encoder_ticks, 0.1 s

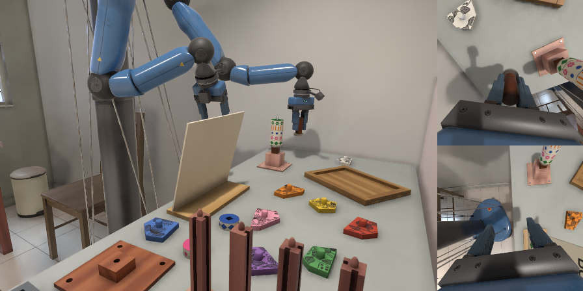R joints -1 -23 137 25 -105 115, 304 -123 211, 12 40 -91, 96 -28 0, 69. L joints -8 30 65 0 -95 129, 608 142 141, 0 0 -100, -86 -51 0, 28. Torso joints 803. Base. Camera 460 -1028 346, -15 96 -24, 99 16 0
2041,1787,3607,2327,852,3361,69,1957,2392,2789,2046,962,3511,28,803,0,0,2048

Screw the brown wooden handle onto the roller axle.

2040,1788,3606,2327,852,3362,69,1958,2394,2785,2047,963,3511,0,803,-43,-22,2059
